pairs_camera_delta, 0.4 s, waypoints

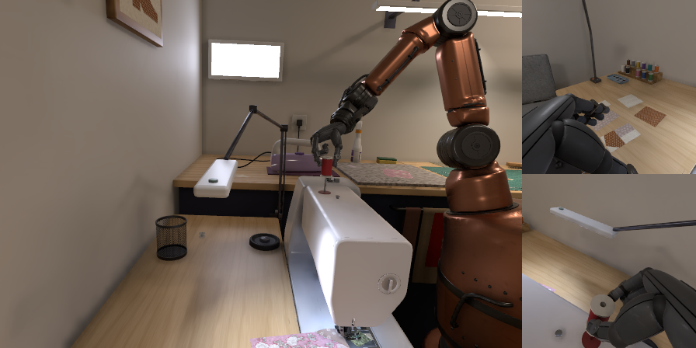R 155 -28 726, -1 93 -36, -100 -3 -7, 13, tips 13 22 104, 12 56 105, 5 38 53, -9 36 47. L 350 163 331, -75 60 27, 26 -11 96, 81, tips 13 10 103, 18 -89 104, 3 -89 105, -11 -90 102. Camera 1171, 4 -98 -22

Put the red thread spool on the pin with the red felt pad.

R: position x=-1 y=+32 z=+7 rotation rx=-0.1 ry=-0.3 rz=-0.7 grip=-13 thumb thumb_x=+2 thumb_y=+20 thumb_z=-7 index index_x=+4 index_y=-21 index_z=-8 middle middle_x=+0 middle_y=+0 middle_z=+0 ring ring_x=+0 ring_y=+0 ring_z=+1 | L: position x=+0 y=-1 z=+0
